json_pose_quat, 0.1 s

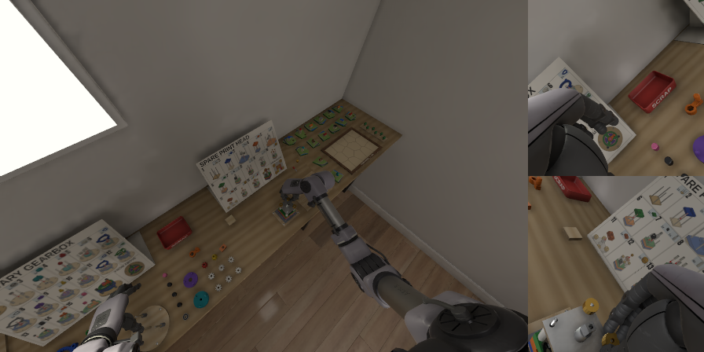R 500 -310 107, -1 -1 -100, 75 66 -1, 10, tips 15 34 124, 21 59 126, 5 58 125, -11 40 60, -27 37 55. L 369 320 220, 0 0 -100, -100 0 0, 96, tips 15 12 123, 26 -105 124, 5 -106 125, -16 -106 122, -40 -102 103. Base. Head -28 58. Camera 221 -32 910, 47 -25 -85, -47 -88 0
{"right": {"position": [0.500, -0.310, 0.107], "rotation": [0.003, -0.410, -0.912, 0.005], "gripper": 0.010, "thumb": [0.015, 0.034, 0.124], "index": [0.021, 0.059, 0.126], "middle": [0.005, 0.058, 0.125], "ring": [-0.011, 0.040, 0.060], "little": [-0.027, 0.037, 0.055]}, "left": {"position": [0.369, 0.320, 0.220], "rotation": [0.001, 0.707, -0.707, 0.000], "gripper": 0.096, "thumb": [0.015, 0.012, 0.123], "index": [0.026, -0.105, 0.124], "middle": [0.005, -0.106, 0.125], "ring": [-0.016, -0.106, 0.122], "little": [-0.040, -0.102, 0.103]}, "base": [0.000, 0.000, 0.000], "head": [-0.488, 1.013]}

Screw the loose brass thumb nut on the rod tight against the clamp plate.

{"right": {"position": [0.502, -0.309, 0.107], "rotation": [0.000, -0.635, -0.772, 0.004], "gripper": 0.000, "thumb": [0.017, 0.047, 0.120], "index": [0.021, 0.051, 0.123], "middle": [0.005, 0.051, 0.122], "ring": [-0.011, 0.041, 0.057], "little": [-0.027, 0.038, 0.053]}, "left": {"rotation": [0.000, 0.707, -0.707, 0.000]}}
